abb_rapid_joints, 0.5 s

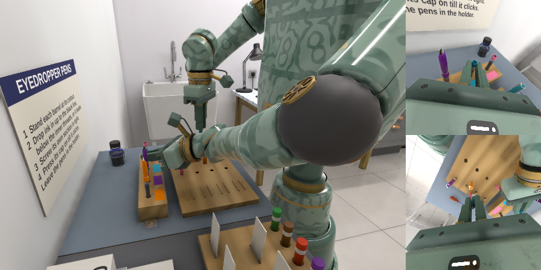R joints 45 28 -66 124 107 -140 -6, 307 -96 143, -1 0 -100, 63 77 0, 9. L joints 56 19 -109 92 -20 -57 -58, 464 -52 84, 76 -55 -34, -59 -81 1, 11. Torso joints 450. Base. Camera 451 496 367, -23 -89 -39, -97 25 0
T_ROB_R: MoveAbsJ [44.9,28.3,-66.3,124.0,107.0,-139.8,-6.4], vmax, fine, tool0;
T_ROB_R: g_MoveTo 9.1;
T_ROB_L: MoveAbsJ [56.2,19.0,-108.8,92.3,-19.8,-56.7,-58.4], vmax, fine, tool0;
T_ROB_L: g_MoveTo 10.8;
Set_torso [449.7];
Set_base [0.0,0.0,0.0];

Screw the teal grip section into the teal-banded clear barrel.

T_ROB_R: MoveAbsJ [48.2,24.4,-58.4,108.8,107.1,-140.3,-78.6], vmax, fine, tool0;
T_ROB_R: g_MoveTo 0.2;
T_ROB_L: MoveAbsJ [56.3,19.0,-108.7,92.4,-19.7,-56.6,-58.4], vmax, fine, tool0;
T_ROB_L: g_MoveTo 0.0;
